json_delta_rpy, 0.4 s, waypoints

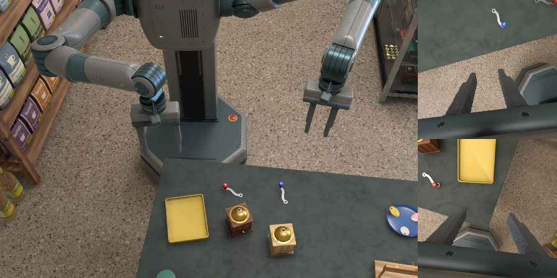R 656 7 170, 12 3 -99, 10 -100 -2, 86. L 561 467 163, 11 -6 -99, -20 -98 4, 46. Camera 1393 226 1201, -60 -6 -80, -6 100 -3

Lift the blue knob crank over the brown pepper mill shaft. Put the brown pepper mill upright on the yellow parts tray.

{"right": {"position": {"x": 81.3, "y": 144.6, "z": -17.9}, "rotation": {"roll": 1.9, "pitch": -15.3, "yaw": 11.0}}, "left": {"position": {"x": 69.2, "y": -59.5, "z": -63.5}, "rotation": {"roll": -3.2, "pitch": -15.2, "yaw": -21.1}}}
